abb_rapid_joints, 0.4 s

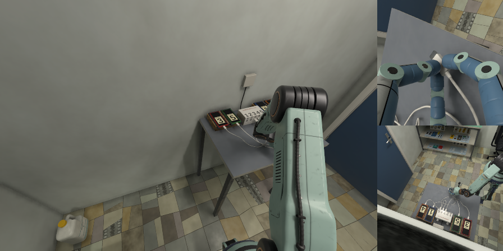R joints 35 50 95 -84 44 -37, 355 -506 41, -20 -77 -61, 16 59 -79, 8, tips 0 -8 143, 14 3 146, -13 3 145. Torso joints 279. Base. Camera 50 184 713, 68 -23 -70, -32 -95 0
MoveAbsJ [35.4,50.4,94.8,-83.8,44.4,-37.4], vmax, fine, tool0;
g_MoveTo 8.0;
Set_thumb [0.0,-8.1,142.5];
Set_index [13.7,3.4,145.7];
Set_middle [-13.4,3.0,145.3];
Set_torso [279.4];
Set_base [0.0,0.0,0.0];

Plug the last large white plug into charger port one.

MoveAbsJ [37.9,52.8,83.9,-61.9,53.2,-49.4], vmax, fine, tool0;
g_MoveTo 0.0;
Set_thumb [0.0,-8.0,142.5];
Set_index [2.4,1.5,140.6];
Set_middle [-2.3,1.2,140.7];
Set_base [0.0,-0.1,0.0];
